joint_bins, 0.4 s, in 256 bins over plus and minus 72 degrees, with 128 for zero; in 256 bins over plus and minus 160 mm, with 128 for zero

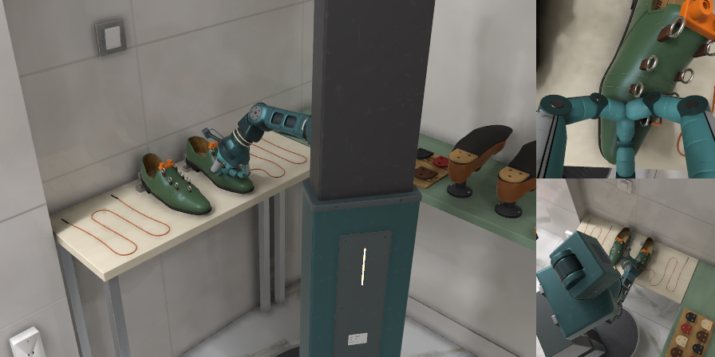R joints -35 -7 90 37 -54 76, 371 236 50, 50 12 -86, 38 -92 9, 1, tips 0 -9 136, 8 4 137, -9 5 137. Torso joints 829. Base. Camera -1230 386 934, 86 -14 -49, -17 -99 -1

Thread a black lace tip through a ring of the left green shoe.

128 127 129 138 126 121 0 128 129 128 127 128 128 128 128 128 128 128 128 128
